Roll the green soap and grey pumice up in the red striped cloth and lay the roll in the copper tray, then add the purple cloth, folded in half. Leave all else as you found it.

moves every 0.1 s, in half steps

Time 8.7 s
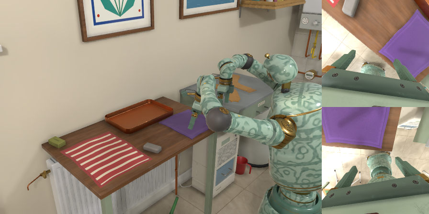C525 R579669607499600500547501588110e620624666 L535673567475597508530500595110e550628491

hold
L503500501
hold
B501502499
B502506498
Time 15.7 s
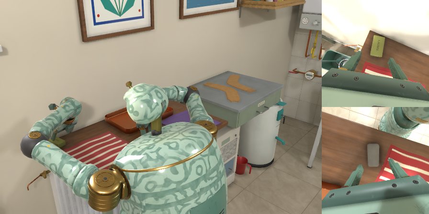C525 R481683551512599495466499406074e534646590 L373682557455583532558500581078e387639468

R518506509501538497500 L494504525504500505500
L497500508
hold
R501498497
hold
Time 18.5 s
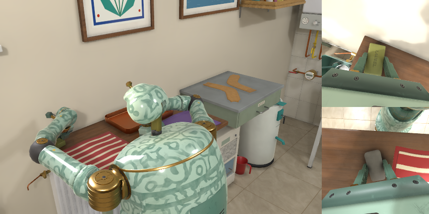C525 R485698550513599493451500413041e539657591 L363697565454582534559500581045e389650474

R500496500 L503496496
R500484500501500502496 L509484491
R497468499 L517466485
R494454501500504500500 L529452478500504500500
R490450502499512498500 L537450471500510500500
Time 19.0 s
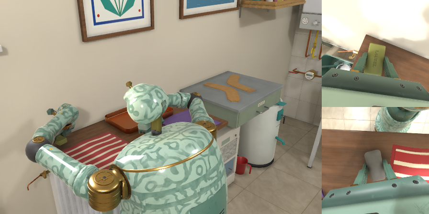C525 R484691551512599493449500414041e538654591 L368690562454582535561500579045e387647471

R486460502500524500500 L544460466500522500500
R481472502500536500500 L548470462500536500500
R478482504500548500500 L550482457500546500500
R475490503500554500500 L550490455500550500500
R475494503500556500500 L551494454500554500500
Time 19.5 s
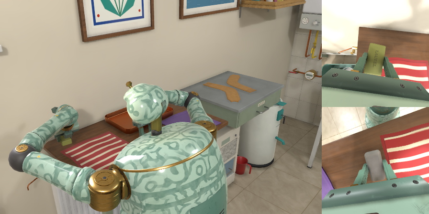C525 R479685552509599488420500440041e535652590 L380684551469582549585500553045e380645456

R475494503500556500500 L554494455500554500500e479510435
R476492505503556501500 L555494452500554500500
R476492505503556501500 L555494452500554500500
R475494503500556500500 L553494453500554500500
R475494503500556500500 L553494453500556500500
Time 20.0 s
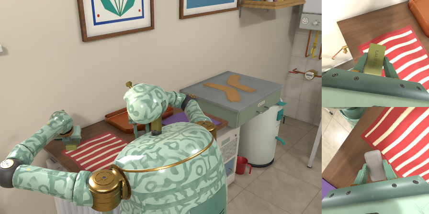C525 R472684553502599486401500488041e531656590 L394683539496582558600500507045e375649440

R473492504501556502500 L554494455500556500500
R475492503500556500500 L554494455500554500500
R475492503500558500500 L556494454500554500500
R475494503500558500500 L556494454500556500500
R475494503500556500500 L553494453500556500500
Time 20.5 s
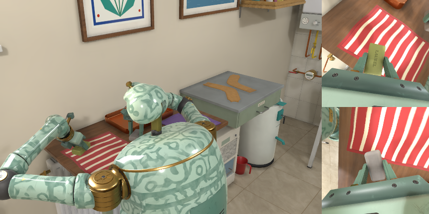C525 R465682554495599487408500540041e527659589 L408682527523582553591501459045e374653431

R476492505500556500500 L553494453500554500500
R476492505501556502500e485498496 L553494453500554500500
R478494504501552502500e490488498 L550494455500550500500
R487496501500534500500 L533496471500534500500
hold
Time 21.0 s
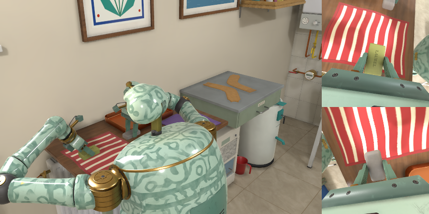C525 R460681555490599490432500573041e523658589 L419681517542582540569501427045e374655429

L502498499
hold
R494500501 L500500504
R456512505 L490512536
R417526510 L478524570
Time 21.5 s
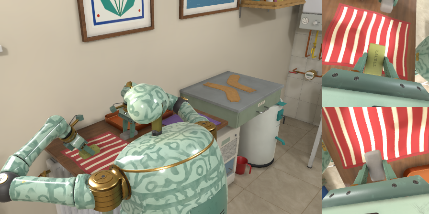C525 R454683556490599490431501573041e521658588 L417682522542582540568500427045e374655432

R395534511 L472530586
R398534512501502502500 L474532585500500500500
R417534508 L479534569
R441538506 L486538551
R466540503 L491538528
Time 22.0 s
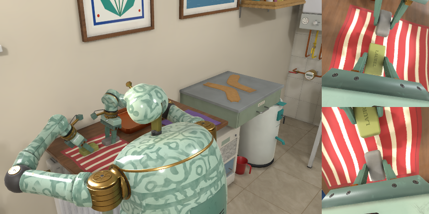C525 R432693559490599490432501573041e504661582 L412692540542582539568500427045e377661449

R487536500 L498534510
R497522499 L501520502
R501506497500500500519 L502506499500500500519
hold
hold
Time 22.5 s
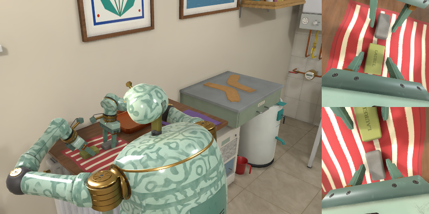C525 R431697559490599490432500573060e503664581 L412696541542582539568500427064e377663449

L500500500
hold
hold
hold
R499474503 L500474500e499478503
R498452505502500499497 L496452502497500504497
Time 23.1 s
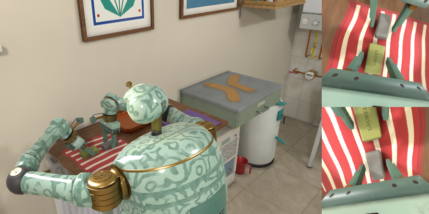C525 R431695559490599490432501573060e503663581 L411695541542582539568500427064e377662450

R494452511 L489452505493500508500
R488468521504500498500 L480468514488500512495
R481484535505500496497 L469486523482500519500
R478494543505500496493 L462498527480500523496
R476500544506500495500 L460504528478500524500
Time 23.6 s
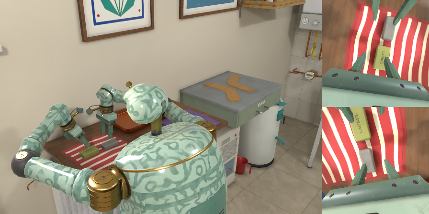C525 R427688566493600493432500573050e500654579 L405688546531591528568500427052e380651460

R475500545506500495496 L457504527477500526495
R473500546506500495500 L455502527477500526500
R475502545506500495496 L456504529477500526495
R474506543506500495500 L458508528479500525500
R475512540505500497500 L462514527480500523500
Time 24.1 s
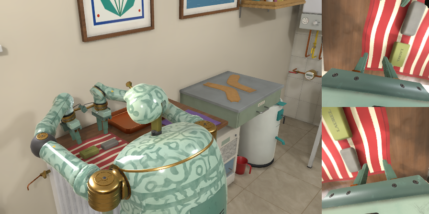C525 R421689579499600498432501573042e492649573 L393689553510599508568499426042e392644477

R478522534504500498500 L466522522484500518500
R481532526504500498500 L476532520491500513500
R486536518 L482538513
R491532509 L490536507
R497518504 L497520504
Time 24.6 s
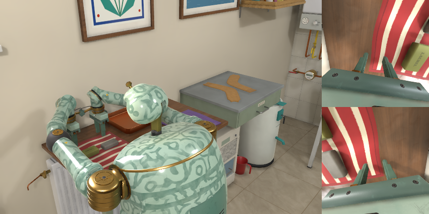C525 R416697585500600500432501573042e486652568 L387697558501600500568500426042e400648487

R500506500
hold
hold
R500500500
R500504500 L502504499
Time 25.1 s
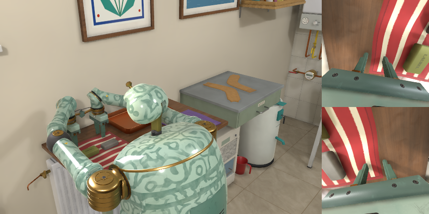C525 R416698585500600500432500573042e486652568 L387698558500600500568500426042e400648487

R498508501 L501510497
R498508501 L501510497
R500506500 L501506497
R502506499 L502504499
R502506499 L502506499
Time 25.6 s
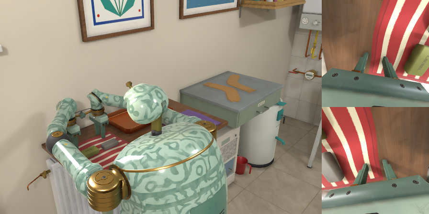C525 R416700586500600500432500573042e485653568 L387700558500600500568500426042e399650486

R500506500
R500506500500500500460 L500506500500500500460
R500506500500500500460 L500506500500500500460
R500506500500500500490 L500506500500500500460
R498506501
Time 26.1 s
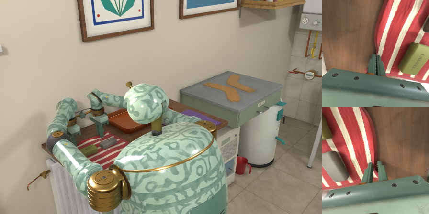C525 R416700585500600500432500573014e485653568 L387700558500600500568500427002e399650487

R500506500500500500493
R500506500500500500493
R500506500500500500493
hold
L500504500
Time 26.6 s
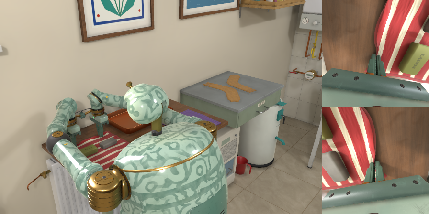C525 R416700585500600500432500573005e485653568 L387700558500600500568500427002e399650487

R498506501500500500495
hold
L498506501
R500504500
hold
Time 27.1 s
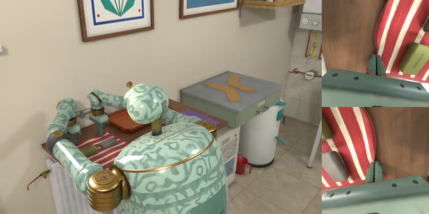C525 R416700585500600500432500573002e485653568 L387700558500600500568500427002e400650487

hold
R506486493504500503500 L507486497504500503500
R512468483507500506500 L514466491505500506500
R519452475511500510500 L520448482510500511500
R527446468512500512500 L528444474512500512500
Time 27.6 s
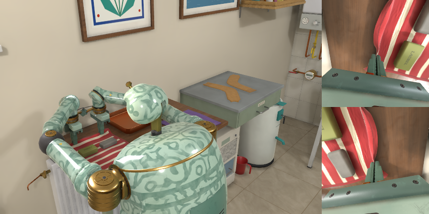C525 R418693582495600506432492573002e491652573 L390692556494600506568508427002e395646482

R533450462516500515500 L533448467518500514500
R540458459517500517500 L539454460518500516500
R545468455517500518500 L544466453519500518500
R548480451519500518500e550492527 L547478449519500518500
R547496449519500518500e546496523 L547494449519500518500
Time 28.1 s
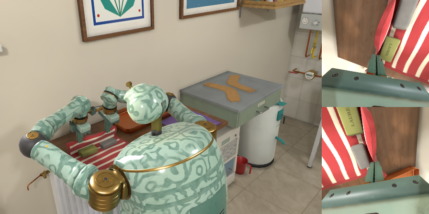C525 R429684570479595523436469570002e505650582 L401684544479595523565531430002e386638466

R546508452519500518500e539496517 L545508450519498518500
R542522458517500517500e530498512 L541520456517498517500
R534528464515500513500 L534528464513500514500
R527534472511500510500e514506507 L527534472511500510500
R522534476508500507518e511500504 L520532477509500509518
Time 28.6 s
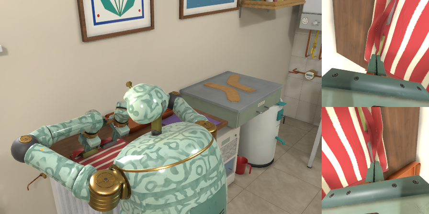C525 R437690561468588535440452565002e512650585 L409690535468588535560547436002e383637459

R513520485 L514520487
hold
R502502499500500500500 L502502499500500500500
hold
R502498499
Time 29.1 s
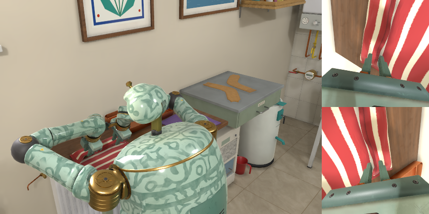C525 R439692559466587537441450564020e513650585 L411692533466587537559550437020e382638459

L500498500
hold
hold
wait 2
R521486479496500495500 L519486475496500495500
R544476457489500490507 L540474453489500490507
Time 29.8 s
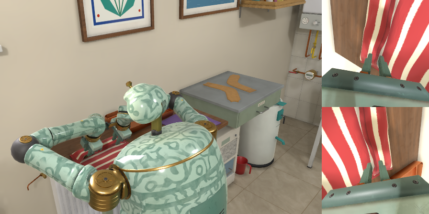C525 R440692558467588535441452564020e513649585 L412692532467588536560548436020e382637458

R557478442483500483500 L554476440482500484500
R560490439478500477507 L557492438476500478506
R562502438475500474500 L559504437473500475500
R563508437472500473506 L560508435472500473507
R564510435472500473500 L562508434472502473500
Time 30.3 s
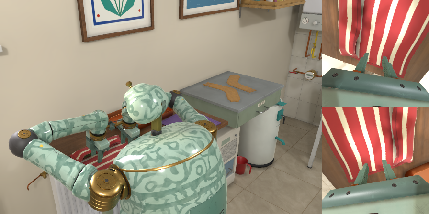C525 R454689544482596519435473571040e513649585 L425689518482596519566527430040e384630456

R561512436475500474500 L558512435473502475500
R553520444479500479500 L551520443477500480500
R545530455484500485500 L544530453484500485500
R531534468491500491500 L531536468491500491500
R519534480496500495503 L518534481496500495503
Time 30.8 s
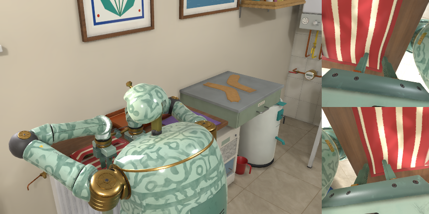C525 R467695530499600501432498573040e510657585 L438695503499600501568502427040e383632456

R507520492 L507520492
R504508498 L503506496
hold
hold
hold
hold
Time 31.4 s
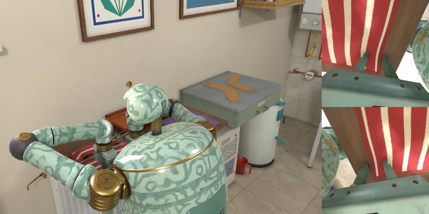C525 R469699528500600500432500573043e511660585 L439698502500600500568500427043e383633457

R501502497 L505502496
R503506496 L509508491
R505508496 L511510490
R503508496 L506508495
L501506497
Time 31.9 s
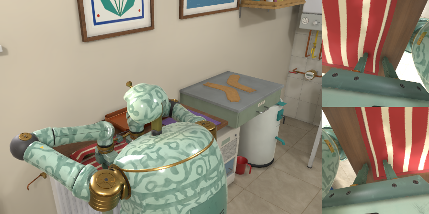C525 R469699528499600500432499574043e511660585 L440700500500600500568500427043e383634457

R502506499
R502504499499500498460 L502506499500500500460
R502504499499500498460 L502504499500500500460
R503504496499498498472 L501504497497500499490
L501504497497500499495
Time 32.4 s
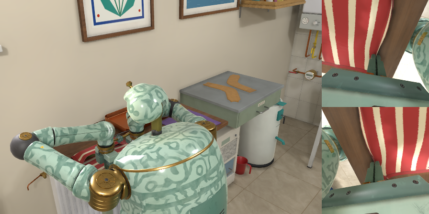C525 R469699528499600501432499573002e510660585 L440700500500600501568501426007e383634458

hold
hold
hold
hold
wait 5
R498480501 L497480504
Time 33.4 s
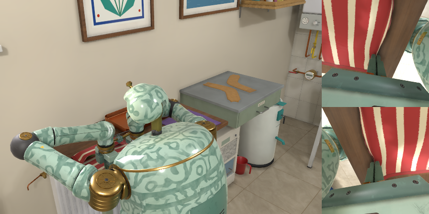C525 R469699528500600501432499573002e510660585 L441700500500600500568501426002e383634458

R492454506 L493454512
R484432514 L485430520
R477422522 L479422525
R467418533 L468418535
R458420542 L459420544
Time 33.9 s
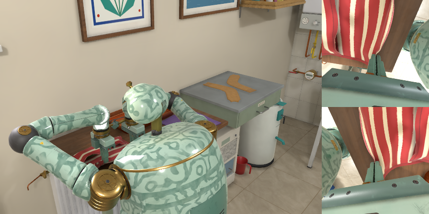C525 R464682533500600500432500573002e510647584 L436683506500600500568500427002e386624454

R451428551 L451426551
R445436557 L446436558
R441450563 L439448564
R435462568 L436462567
R432478572 L434478571
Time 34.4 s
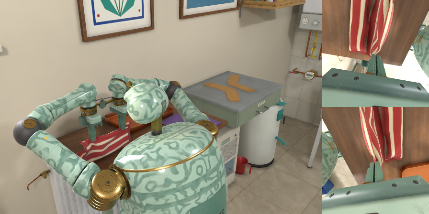C525 R449667548500600500432501573002e510633580 L421667522500600499568499427002e390620458

R430492572 L431494574
R430512572 L433512573
R432528572 L434530571
R438546566 L438546566503500501500
R444558559501502502500 L445558561
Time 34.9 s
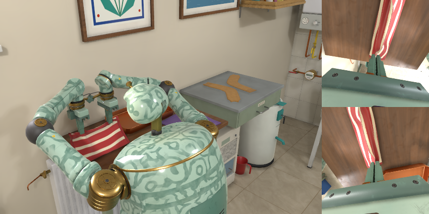C525 R432670567500600500432501573002e501633576 L403671541501600499568499426002e393628471

R451568551 L451566551
R459572544 L460572543
R469570532 L470570534
R476568524 L477568526
R482562517 L482560519
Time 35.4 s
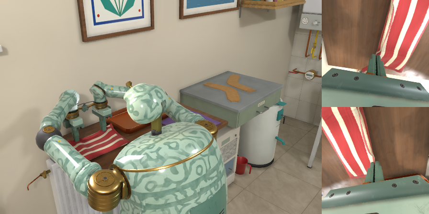C525 R422688578500600500432500574002e493643573 L393688552501600500568500426002e395641480

R488552512500498500518 L489552514501500502518
R494532505 L494532507
hold
hold
hold
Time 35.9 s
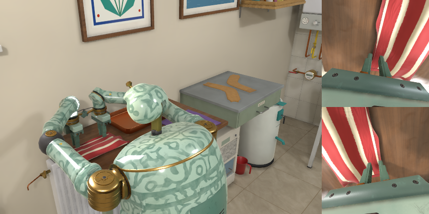C525 R420695580500600500432500573020e491647573 L392696554500600500568500426020e395646482

hold
hold
hold
R493482508 L494482507
R488464512501500502512 L491466513500500500512
R497454495499500503500 L505456502501500497500
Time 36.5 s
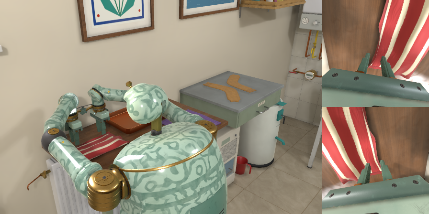C525 R418691581499600500432500573032e490645571 L390691556500600500568500426032e397644483

R516458473497502504537 L525456482503500496533
R533468452495500504500 L543464464506500495500
R543480440494500507518 L556478454507500492518
R545492439493500508500e546522538 L559492452507500492500
R542500443492500506515 L557500456506500493515
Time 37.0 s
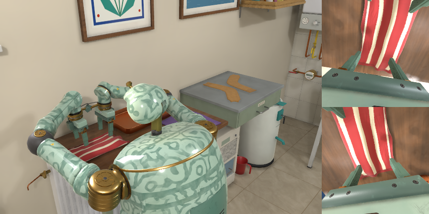C525 R427685568494600495432499573094e500644578 L403686546505600506568501426093e390640473

R537508447492500506500 L552508460505500491500
R534512451494500505505 L547510465505500491505
R526520461495500503500 L536520472504500494500
R518528472495500503500 L525530482
R508538485 L513540490501500497500
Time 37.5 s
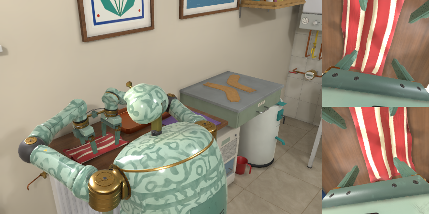C525 R434690558489599491432500574100e506652583 L412691539510599509568500426100e384643465

R505542496 L506540495
R501536497 L501536497
R501528497 L500528500
R502516499 L502516499
hold
